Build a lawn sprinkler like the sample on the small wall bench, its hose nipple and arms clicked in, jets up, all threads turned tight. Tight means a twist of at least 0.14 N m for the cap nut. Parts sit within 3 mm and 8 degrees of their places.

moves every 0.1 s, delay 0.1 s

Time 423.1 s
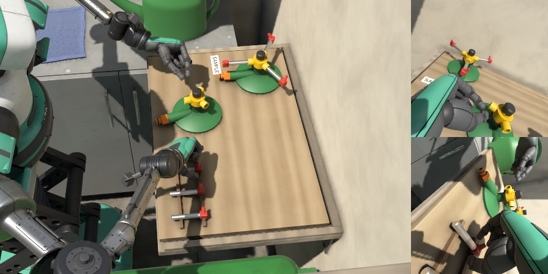C552 R497785444552585506489499599018t515524624i515570625m506543574r490540566l478539559e450717341 L489768508543549425414499450000t516462625i516444626m506457575r490460566l479461559e378717572

Rt500503500i500497500
Rt500504500i500496500
hold
Rt500504500i500496500
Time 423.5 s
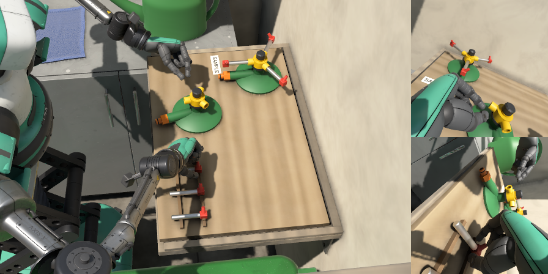C552 R496785444552585506489499599013t516527624i515567625m506543574r490540566l478539559e450717341 L489768508543549425414499450000t516462625i516444626m506457575r490460566l479461559e378717572

Rt499503500i500496500
Rt499503500i500496500
Rt499504500i500496500
Rt500504500i500496500
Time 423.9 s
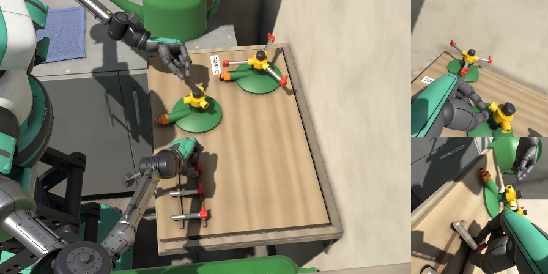C552 R496785444552585506489499599006t515531624i516562625m506543574r490540566l478539559e450717341 L489768508543549425414499450000t516462625i516444626m506457575r490460566l479461559e378717572

Rt500501500i500498500
Rt501508497i501492497m500500499r500500499l501500499
R501497500t502516494i503485494m500500497r500500497l501500497 L500500499500499500500
R503486502500502500500t502520493i503481493 L500502496500496500500
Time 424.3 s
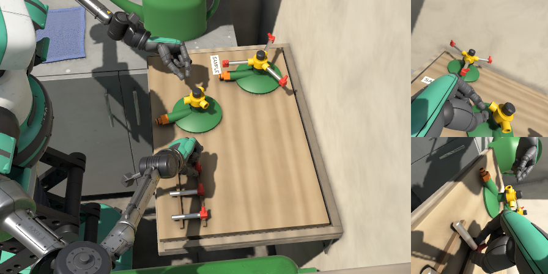C552 R496785444552585506489499599004t515533624i516559625m506543573r490540565l479539559e450717341 L489768508544549425414499449000t516462625i516444626m506457575r490460566l479461559e378717572

R506477506500506500500i503482493m500500497r500500497l501500497 L499503493501493500500
R514477515499516500500m500500497r500500497l501500498 L498504490501490500500
R523482524499525500500m500500497l500500498 L498505489500489500500
R529486529500530499500m500500497r500500497l500500498 L499506490500490500500
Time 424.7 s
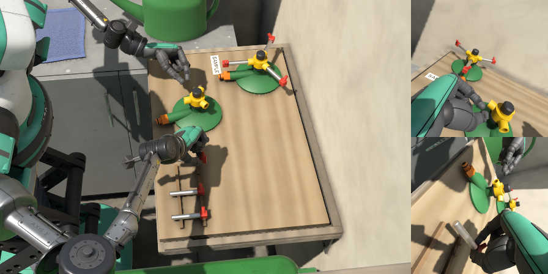C552 R501777448552586497506500600003t515534624i516559625m506544569r490540561l479539555e453716344 L489770505552550431420499440000t516462625i516444626m506457575r490460566l479461559e381718572

R531489531500531499500e527504550 L500507492501491500500
R531491531500531499500m500500497r500501497l500501498e524502556 L501508494
R529492531500530498500e519502558 L502507495500498500500
R525494530500527498500m500500497l500501498e514502558
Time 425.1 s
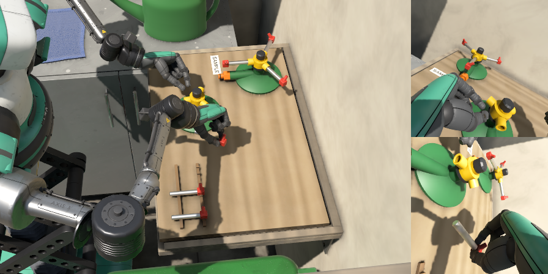C552 R514772460545586475549500587003t515534624i516559625m506544566r491540558l479540553e464718365 L489773502559550437427500432000t516462625i516444626m506457575r490460566l479461559e388719573

R518496527500522499500r499501499e508502551 L500501499
R506499522500514499500e504502538 L500500500
R498500517500507499500m500501498r499501499l500501499
R497501508
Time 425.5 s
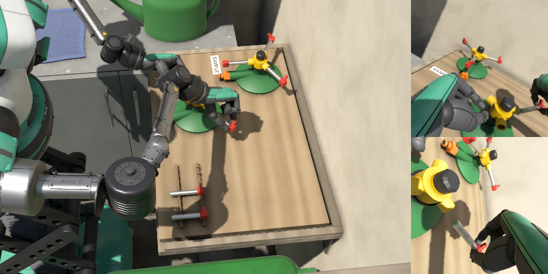C552 R519772470537585463571500570003t515534624i516559625m506544564r490541557l479541551e468718386 L490774502559550437427500431000t516462625i516444626m506457575r490460566l479461559e390720573

hold
R500500500r500502499
hold
R499501501500501501500 L501500500
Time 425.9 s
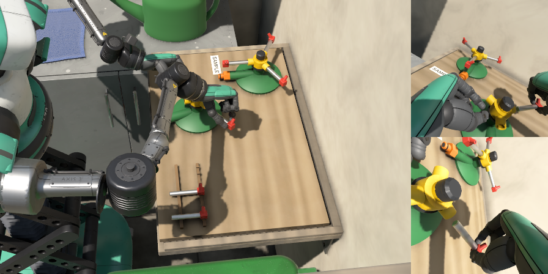C552 R519772472537585463572500570003t515534624i516559625m506545562r490543556l478541551e468719389 L490774502559550437427500431000t516462625i516444626m506457575r490460566l479461559e390720573

R497502503499502504500 L503501497500500499500
R496503505499503505500 L504502495
R496502505499502504500 L503503495
R496500505 L503503496
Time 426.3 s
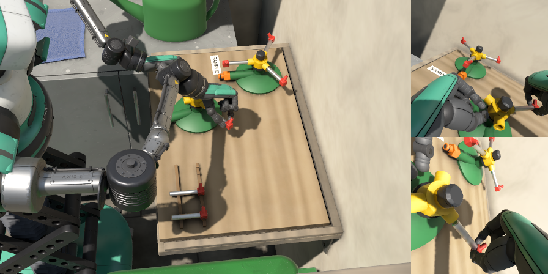C552 R517773473531587461574504567003t515534624i516559625m506545562r490543556l478541551e468719391 L491774501560550437427500431000t516462625i516444626m506457575r490460566l479461559e392720572

R496499504500500500500 L502502497
R495500505501500500500 L502500498
R495502505503500502500 L502500498
R496503504504500504500
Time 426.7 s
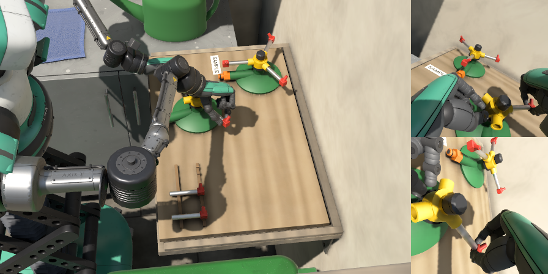C552 R515773475530587461574505567003t515534624i516559625m506545562r490543556l478541551e468719393 L492775499560550437427500431000t516462625i516444626m506457575r490460566l479461559e395721572

R497502502503500504500
R499501501502500502500
hold
hold
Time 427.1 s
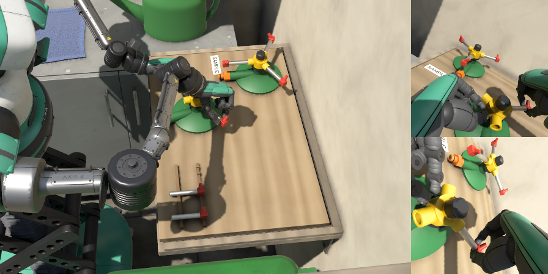C552 R514774476526590465574505568003t515534624i516559625m506545562r490543556l478541551e468721393 L492775499560550437427500431000t516462625i516444626m506457575r490460566l479461559e396721572

R498499500501499494500 L499499500
R497498500503497489500 L498499500
R497498501
R498500501501499498500
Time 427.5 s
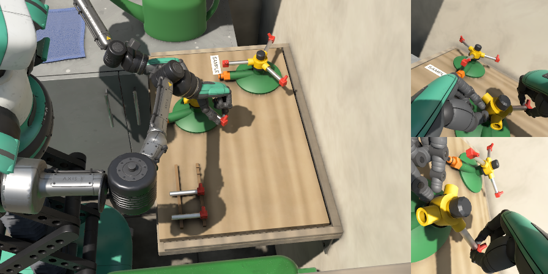C552 R514773476535588468572496569003t515534624i516559625m506545562r490543556l478541551e468721391 L492775499560550437427500431000t516462625i516444626m506457575r490460566l479461559e395721572

hold
hold
hold
hold
Rt501510497i502491497
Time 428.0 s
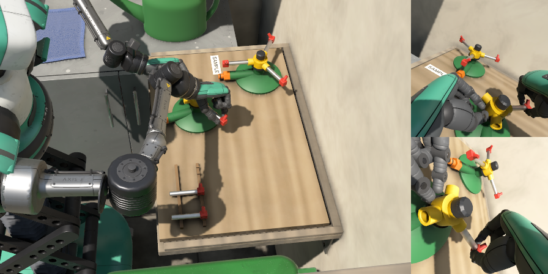C552 R514774477536588469572496570003t515534624i516559625m506545562r490543556l478541551e468721390 L492775499560550437427500431000t516462625i516444626m506457575r490460566l479461559e395721572

Rt499500500i500499500
Rt500499500i500501500
Rt500498500i499501500
Rt500498500i499502500
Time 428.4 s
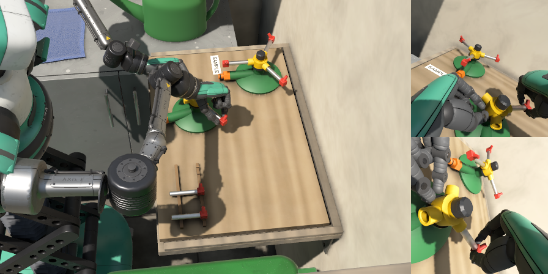C552 R514774477536588469572496570006t515532624i516561626m506545562r490543556l478541551e468721390 L492775499560550437427500431000t516462625i516444626m506457575r490460566l479461559e395721572

Rt500498500i500502500
Rt500492500i500508500m500499504r500498504l500500502
Ri500508500l500499503
Rm500499508r500498507l501498506
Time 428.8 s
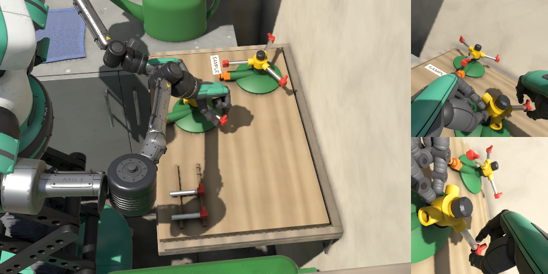C552 R514774477536588469572496570011t515529624i515564626m506544563r490543556l478541551e468721390 L492775499560550437427500431000t516462625i516444626m506457575r490460566l479461559e395721572

Rr500500504l500499503
Ri500501500m500500506r500500504
Rm500500502l500500502
R503498497505501506500m500500502r500500502 L500500500500500501500
